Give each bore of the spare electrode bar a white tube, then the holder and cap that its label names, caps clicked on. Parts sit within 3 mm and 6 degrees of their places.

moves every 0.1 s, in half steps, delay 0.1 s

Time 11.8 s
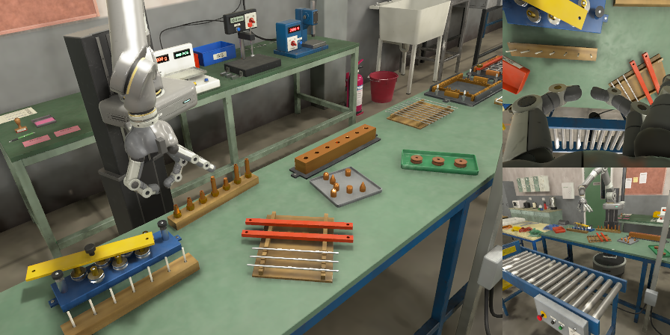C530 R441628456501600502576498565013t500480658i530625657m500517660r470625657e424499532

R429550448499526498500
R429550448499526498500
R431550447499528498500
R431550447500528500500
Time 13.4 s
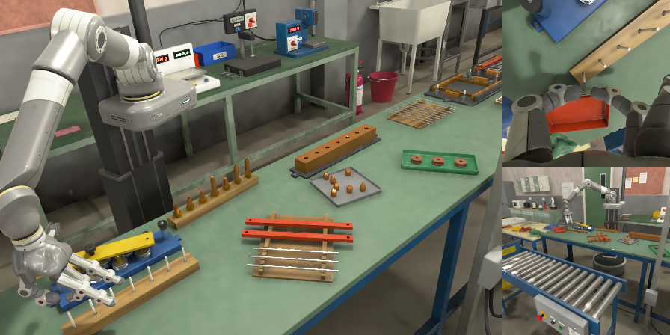C530 R383671414506600501600494499013t500480658i530625657m500517660r470625657e404542488

hold
R500498500
hold
hold
R500512500
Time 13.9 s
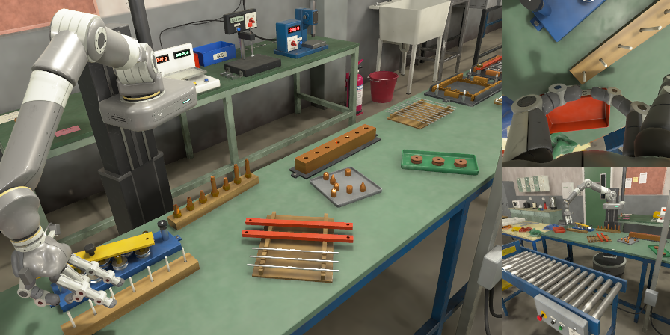C530 R383671414506600500600494500013t500480658i530625657m500517660r470625657e404542488

R501526502
R500542500
R500550500498502501500
R500542500
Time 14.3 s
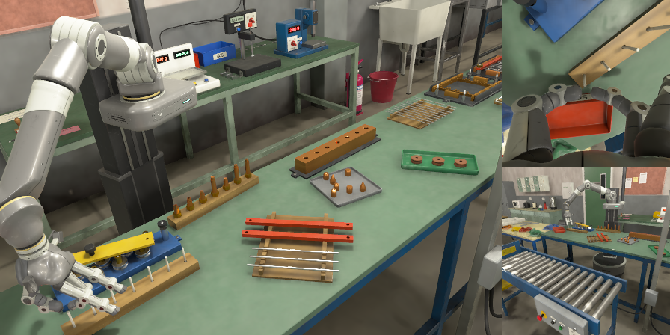C530 R383678414506600501600494499013t500480658i530625657m500517660r470625657e404546486

R501528502t500504500m500496500
R501514502t500505500m500495500
R500506500t500505500m500495500
Rt500504500m500495500
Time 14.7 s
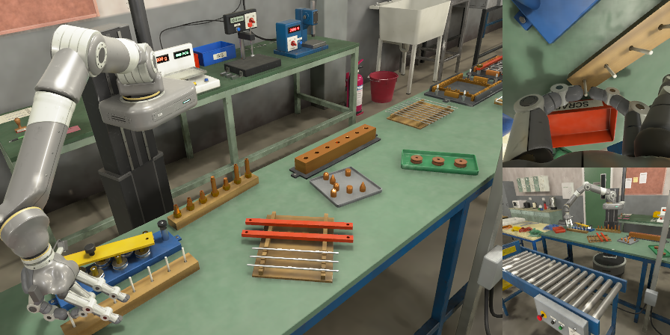C530 R383684414506600500600494499007t500484658i530625657m500514660r470625657e403550484

Rt500504500m500495500
Rt500499499m500499499
Rt500501498i500498502m500496497r500498502
Rt500503497i500493506m500493495r500493506
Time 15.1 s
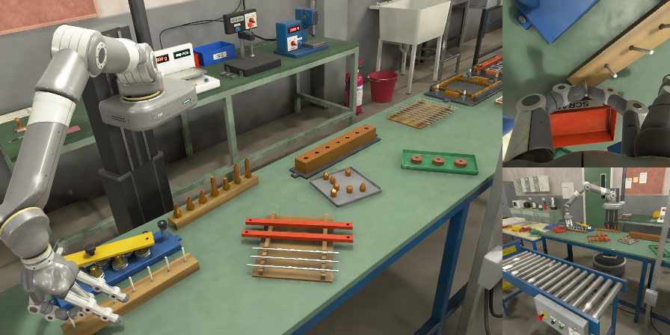C530 R383684414506600500600494499003t500485658i530625657m500511660r470625657e403550484

Rt500505497m500491495
Ri500493506m500493496r500493506
R501492502t500506497i500492506m500492496r500492506
R500486500i500492506r500492506e508494501
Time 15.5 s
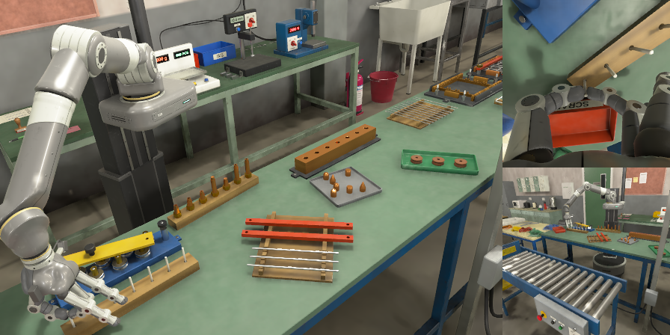C530 R383684414506600500600494499000t500486657i530618663m500509659r470618663e403550484

R500482500i500492506r500492506
R501484502i500492505r500492505
R500482500
R500480500i500498501r500498501
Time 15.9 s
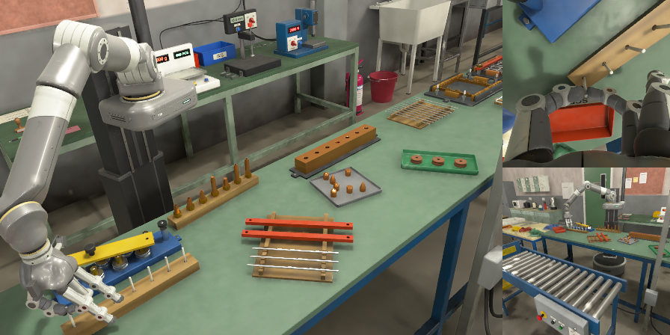C530 R383680414506600500600494499000t500486657i530607671m500510659r470607671e404548485

R500480500i500496502r500496502
R498482501
R498482501
R500482500i500496502r500496502
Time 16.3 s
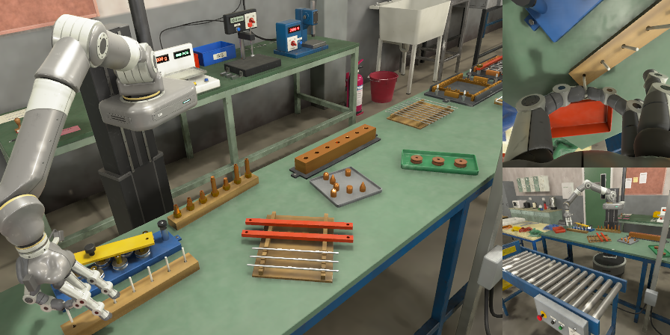C530 R383676414506600500600494499000t500486657i530603673m500510659r470603673e405545486

R502480499
R503480500i500496502r500496502
R502476503
R508468511
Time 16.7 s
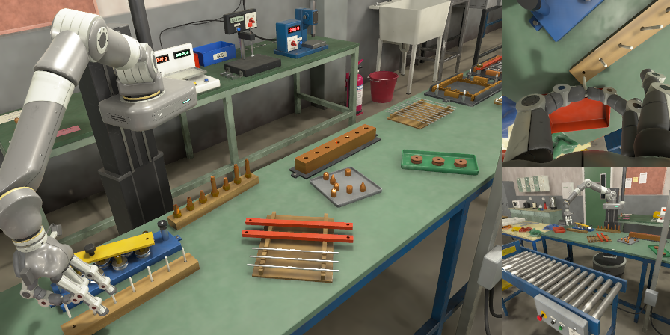C530 R383672414506600500600494499000t500486657i530599675m500510659r470599675e405542488

R528460531i500498501r500498501
R548456552
R563462568
R570472575
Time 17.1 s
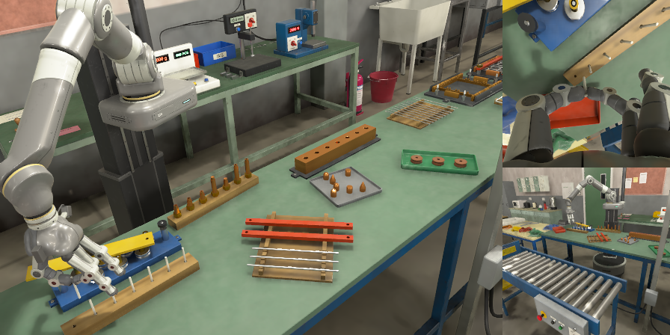C530 R391663422506600499600494499000t500486657i530597676m500510659r470597676e409532493

R573480578e544446547
R574484580e543452548
R574488580e537456547
R573490578e534460547
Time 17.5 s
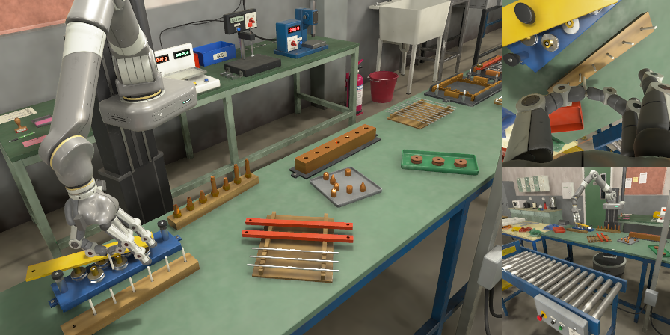C530 R408658440506600499600494499000t500486657i530597676m500510659r470597676e418518504

R573492578e533464548
R574494580e533468548
R574494580e533470548
R574496580e530474547
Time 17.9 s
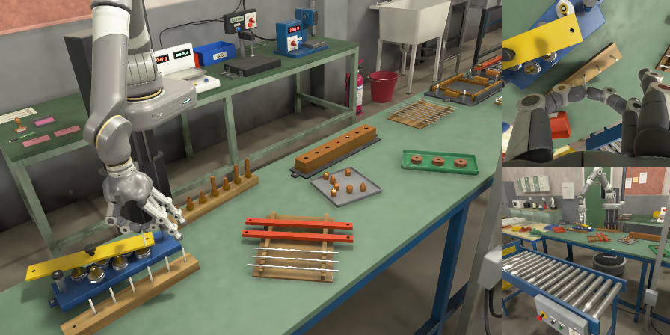C530 R422657455505600499600495499000t500486657i530597676m500510659r470597676e426510516

R574498580e529476546
R574498580e529480546
R574500580e529482546
R574500580502498499500e529486546
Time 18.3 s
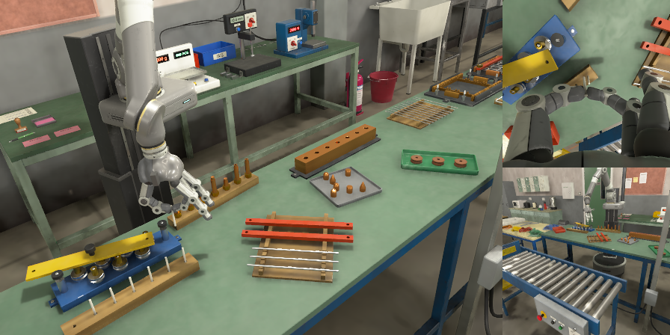C530 R441656475505600499600495499000t500486657i530597676m500510659r470597676e432504527

R573500578
R573500578
R574502580
R574502580
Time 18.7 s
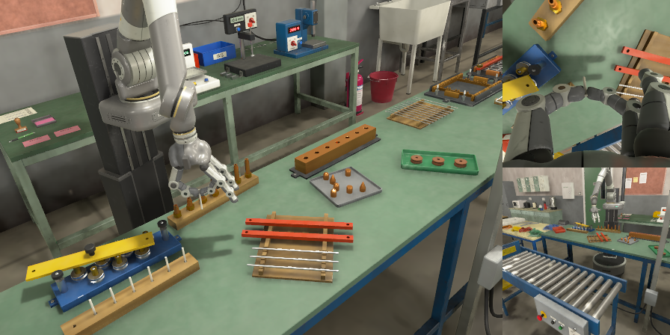C530 R457657493506600500600494499000t500486657i530597676m500510659r470597676e439501537

R572504581
R572504581
R573504578
R574504580e538504554
